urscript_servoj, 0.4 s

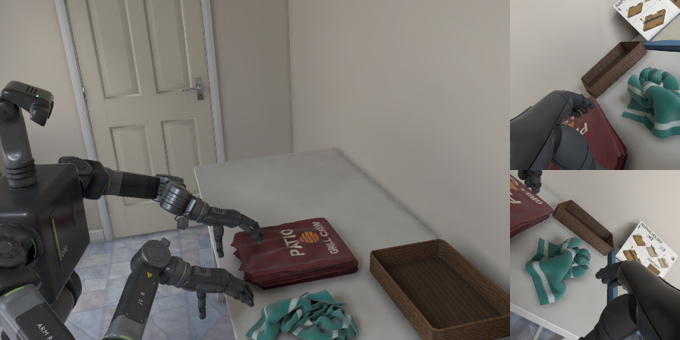R joints 55 39 -64 130 19 -88 65, 452 -94 947, 26 3 -96, 95 14 26, 96, tips 15 -12 123, 21 106 124, 4 107 126, -12 107 121, -28 105 102. L joints 58 39 -62 127 17 -92 68, 487 126 973, 32 1 -95, -95 -1 -32, 96, tips 15 12 123, 21 -106 124, 4 -107 125, -12 -107 122, -28 -105 102. Torso joints 296. Base. Camera 556 -1021 1667, -1 93 -38, 100 -1 -7
servoj([0.9617, 0.6741, -1.1135, 2.2644, 0.3340, -1.5386, 1.1299]) # right
rq_move(0) # right
set_thumb([0.015, -0.012, 0.123]) # right
set_index([0.021, 0.106, 0.124]) # right
set_middle([0.004, 0.107, 0.126]) # right
set_ring([-0.012, 0.107, 0.121]) # right
set_little([-0.028, 0.105, 0.102]) # right
servoj([1.0152, 0.6821, -1.0872, 2.2106, 0.2950, -1.6037, 1.1892]) # left
rq_move(0) # left
set_thumb([0.015, 0.012, 0.123]) # left
set_index([0.021, -0.106, 0.124]) # left
set_middle([0.004, -0.107, 0.125]) # left
set_ring([-0.012, -0.107, 0.122]) # left
set_little([-0.028, -0.105, 0.102]) # left
set_torso([0.296])
set_base([0.000, 0.000, 0.0000])

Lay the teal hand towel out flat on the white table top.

servoj([1.0627, 0.5744, -1.0571, 2.0834, 0.6083, -1.6036, 1.0173]) # right
set_ring([-0.012, 0.107, 0.122]) # right
set_little([-0.028, 0.104, 0.102]) # right
servoj([1.1383, 0.6172, -0.9957, 1.8933, 0.6350, -1.5533, 0.9634]) # left
set_thumb([0.016, 0.012, 0.123]) # left
set_index([0.022, -0.106, 0.124]) # left
